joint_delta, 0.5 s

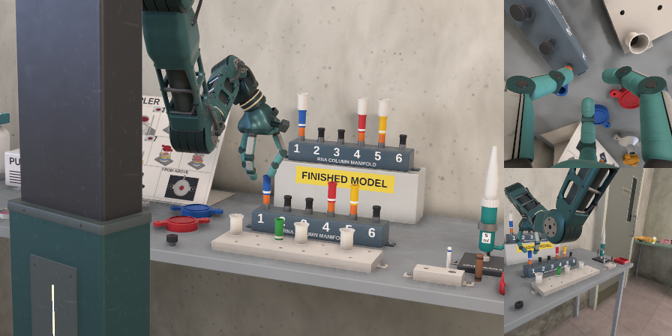R joints -23 27 93 -38 -99 -125, 529 115 149, 1 -1 -100, -71 70 -1, 41, tips 0 -30 153, 25 14 152, -25 14 152. Torso joints 787. Base. Camera -1018 -1038 551, 78 59 -20, 61 -79 3

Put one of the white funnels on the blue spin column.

R464337608496521560501t500500500i500500500m499501500 B500500500
